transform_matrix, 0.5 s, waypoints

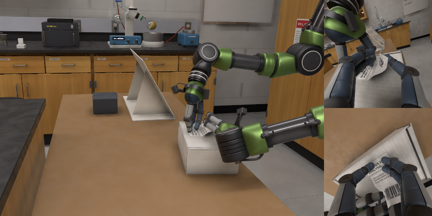R 557 -62 100, 3 0 -100, -36 -93 -1, 15, tips 0 -16 145, 12 16 146, -12 16 146. L 486 -43 132, 40 -92 5, -84 -38 -39, 19, tips 0 21 146, 12 -16 147, -12 -16 146. Base. Camera 569 940 464, 8 -95 -29, -99 -10 3
right matrix: 0.934 -0.357 0.034 0.557 -0.357 -0.934 -0.005 -0.062 0.033 -0.007 -0.999 0.100; gripper: 0.015; thumb: 0.000 -0.016 0.145; index: 0.012 0.016 0.146; middle: -0.012 0.016 0.146
left matrix: -0.376 -0.837 0.398 0.486 -0.113 -0.385 -0.916 -0.043 0.920 -0.390 0.050 0.132; gripper: 0.019; thumb: 0.000 0.021 0.146; index: 0.012 -0.016 0.147; middle: -0.012 -0.016 0.146
base: 0.000 0.000 0.000

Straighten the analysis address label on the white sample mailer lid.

right matrix: 0.933 -0.358 0.030 0.557 -0.358 -0.934 -0.012 -0.063 0.033 0.000 -0.999 0.090; gripper: 0.022; thumb: 0.000 -0.024 0.148; index: 0.012 0.016 0.147; middle: -0.012 0.015 0.147
left matrix: -0.400 -0.852 0.337 0.470 -0.117 -0.318 -0.941 -0.045 0.909 -0.416 0.028 0.139; gripper: 0.017; thumb: 0.000 0.018 0.146
